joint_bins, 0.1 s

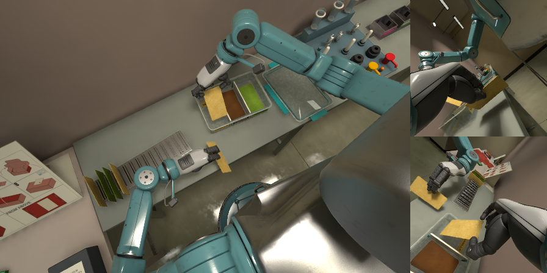R joints 61 2 -48 82 62 -86 -31, 476 65 153, 0 -4 -100, 2 100 -4, 33, tips 15 14 109, 16 80 110, 6 44 66. L joints -3 49 -19 114 119 -55 -89, 302 138 66, 5 -63 -77, -6 77 -64, 0, tips 15 -41 124, 21 -55 125, 4 -56 125. Torso joints 311. Base. Camera 134 204 786, 32 -9 -94, -40 -91 -5

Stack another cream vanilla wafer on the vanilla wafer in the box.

128 128 128 128 128 128 128 47 128 128 128 128 128 128 128 128 128 128 127 127 126 128 127 126 1 128 128 128 128 128 128 128 128 128 128 128 128 128
